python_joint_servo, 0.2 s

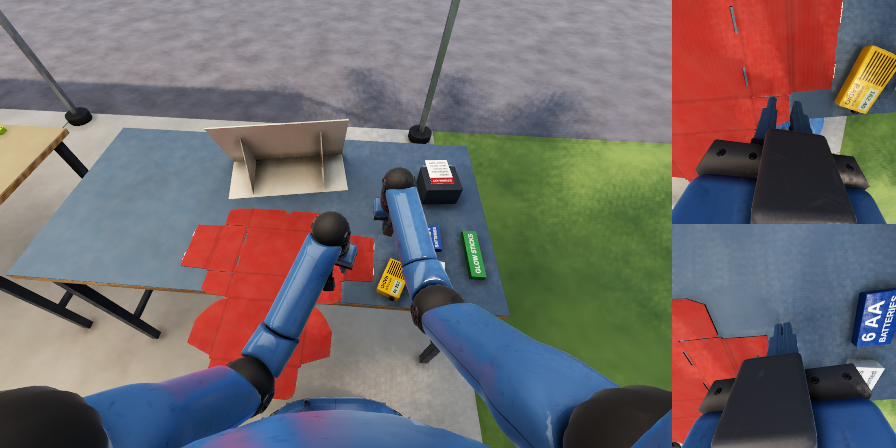R joints -7 31 67 -2 -90 8, 647 -157 829, 14 -1 -99, -3 -100 1, 1. L joints -29 13 102 -1 -105 10, 485 -7 871, 17 -7 -98, -33 -94 1, 22. Torso joints 669. Base. Head 0 54. Camera 103 -1 1585, 59 0 -81, 0 -100 0
right.servo_j([-0.116, 0.546, 1.166, -0.030, -1.577, 0.145])
right.gripper.move(0.001)
left.servo_j([-0.512, 0.230, 1.784, -0.021, -1.832, 0.166])
left.gripper.move(0.022)
torso.move(0.669)
base.move(0.000, 0.000, 0.000)
head.move(-0.001, 0.943)

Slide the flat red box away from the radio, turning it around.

right.servo_j([-0.199, 0.612, 1.043, -0.035, -1.540, 0.212])
left.servo_j([-0.396, 0.179, 1.858, -0.013, -1.865, 0.096])
left.gripper.move(0.000)
head.move(0.001, 0.943)
